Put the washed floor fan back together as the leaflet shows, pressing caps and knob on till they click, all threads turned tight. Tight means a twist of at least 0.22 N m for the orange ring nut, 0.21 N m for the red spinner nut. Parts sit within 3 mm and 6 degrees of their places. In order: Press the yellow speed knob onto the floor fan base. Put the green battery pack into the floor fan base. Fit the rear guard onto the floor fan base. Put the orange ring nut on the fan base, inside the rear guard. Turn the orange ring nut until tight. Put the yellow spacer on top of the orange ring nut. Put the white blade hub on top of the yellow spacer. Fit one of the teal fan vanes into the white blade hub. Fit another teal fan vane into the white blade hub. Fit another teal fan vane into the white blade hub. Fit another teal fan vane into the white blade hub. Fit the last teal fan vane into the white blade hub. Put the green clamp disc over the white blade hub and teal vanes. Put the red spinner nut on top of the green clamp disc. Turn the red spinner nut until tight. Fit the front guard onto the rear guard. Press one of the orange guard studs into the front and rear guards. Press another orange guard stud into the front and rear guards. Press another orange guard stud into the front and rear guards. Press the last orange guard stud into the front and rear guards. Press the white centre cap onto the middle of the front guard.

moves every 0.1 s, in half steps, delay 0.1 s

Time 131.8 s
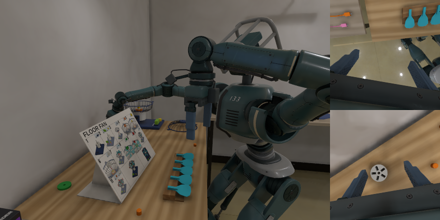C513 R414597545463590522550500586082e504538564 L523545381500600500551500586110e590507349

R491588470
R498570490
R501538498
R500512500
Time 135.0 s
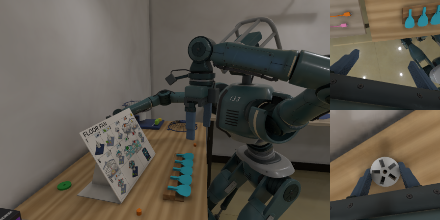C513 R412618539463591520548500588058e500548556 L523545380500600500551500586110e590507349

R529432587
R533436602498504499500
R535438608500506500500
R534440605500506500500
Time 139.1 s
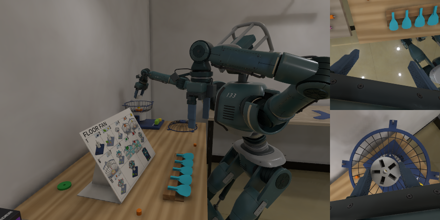C513 R444564649466591524559501581058e531533612 L527545402500600500551500586110e593506371

R500512500
R499512497
R501510498
R500510500
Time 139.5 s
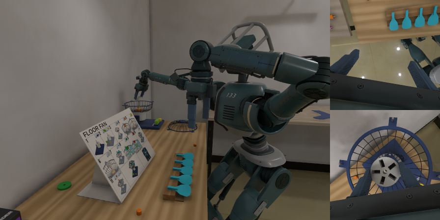C513 R444567649466591524559501580058e532534612 L527545402500600500551500586110e593506371

R500510500
R500510500
R502512501
R502512501
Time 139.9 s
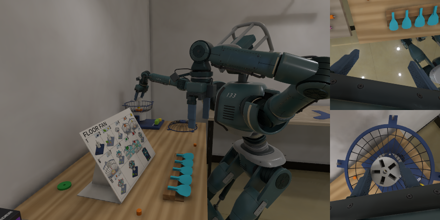C513 R444569649466591524559501581058e533535613 L527545402500600500551500586110e593506371

R500512500
R498510499
R498510499
R500510500
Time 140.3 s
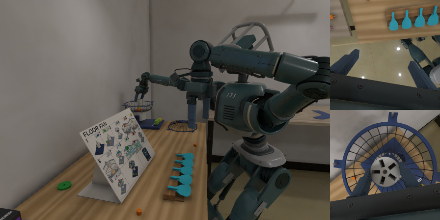C513 R444572649466591524559501580058e533536613 L527545402500600500551500586110e594506371

R500510500
R500500500
hold
hold
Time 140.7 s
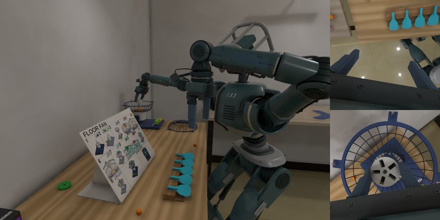C513 R444572649466591525559501580058e533536613 L527545402500600500551500586110e594506371

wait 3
R501502498
hold
R498502499
R496502500
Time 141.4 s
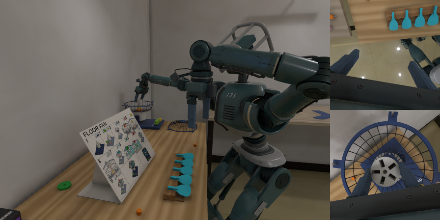C513 R444572649466591525559500580058e533536613 L527545402500600500551500586110e593506371

R501504498
R505504498
hold
R504504502
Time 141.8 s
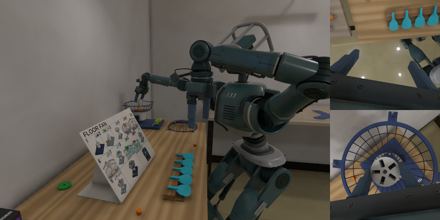C513 R444572649465590525559500580058e534536614 L527545402500600500551500586110e593506371

R498504499
R495504496
R496504494
R498504495
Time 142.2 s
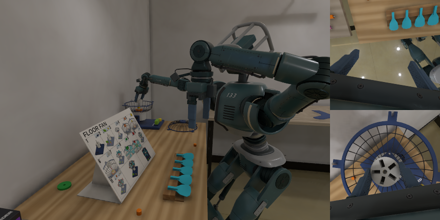C513 R444572649466591525560500580058e533536613 L527545402500600500551500586110e593506371

R500502500
R498502504
R499502502
R501502498
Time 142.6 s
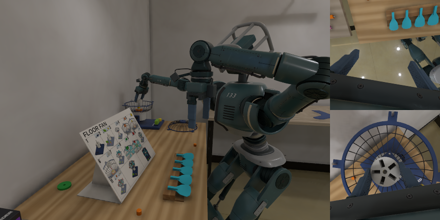C513 R444572649466591524559501581058e533536613 L527545402500600500551500586110e594507371

hold
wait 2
R500506500
R500508500
R500510500
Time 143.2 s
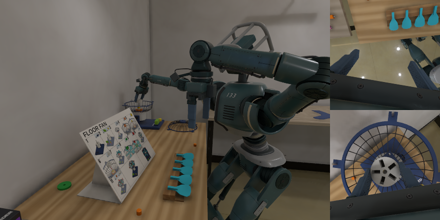C513 R444572649466591525559501580058e533536613 L527545402500600500551500586110e593506371

R499502502500500500500
R500502500
hold
hold
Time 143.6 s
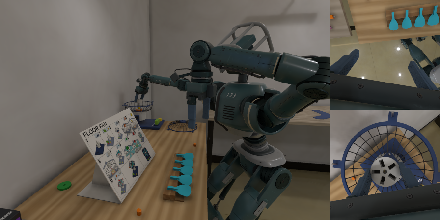C513 R444572649466590525559500580058e533536614 L527545402500600500551500586110e594507371

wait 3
R500504500499500497500
hold
R497504501
R495504502
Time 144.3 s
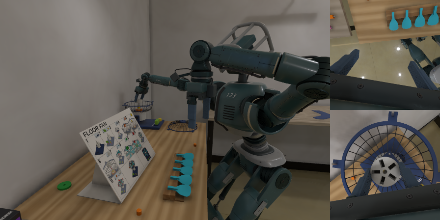C513 R444572649466591525559500581058e533536613 L527545402500600500551500586110e594506371

R500504500
R505504498
R504504500
R502504501
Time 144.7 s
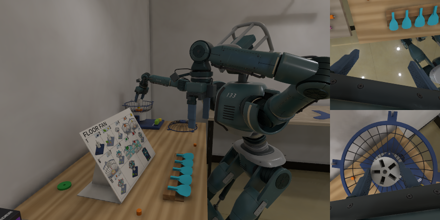C513 R444572649466591525559500580058e533536613 L527545402500600500551500586110e593506371

R498500499
R493498495
R496498494
R500498496
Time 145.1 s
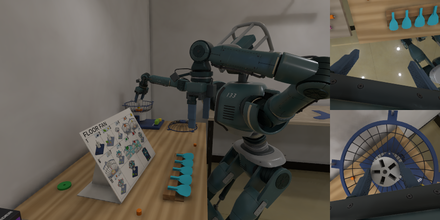C513 R444573649467591525560500580058e533536613 L527545402500600500551500586110e593506371

R500498500499498502500
R498498504
hold
R499500497
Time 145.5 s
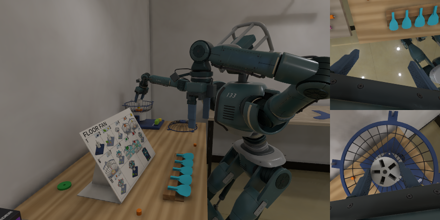C513 R444573649466591524559500581058e533536613 L527545402500600500551500586110e594506371

hold
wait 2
R500502500
hold
R500502500
